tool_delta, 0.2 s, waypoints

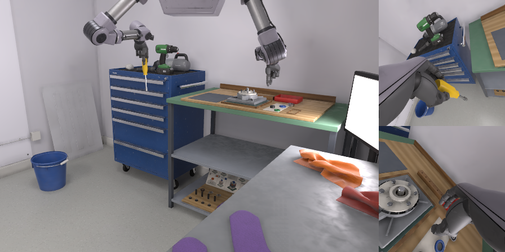R 473 256 1769, 0 100 0, 31 0 95, 53, tips 15 13 125, 24 81 125, 5 81 125, -11 40 66, -27 38 59. L -271 156 1866, 0 100 0, -4 0 -100, 20, tips 15 -28 124, 22 -63 125, 5 -63 125, -12 -43 56, -28 -40 50. Base. Camera 1243, 0 29 96, 100 -1 0

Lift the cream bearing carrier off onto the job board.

R554509501500500467504t500498500i500502500m500502500r500500500l500500500 L499499499500500500485t506462483i498524490m500515493r500500500l500500500 B500500500
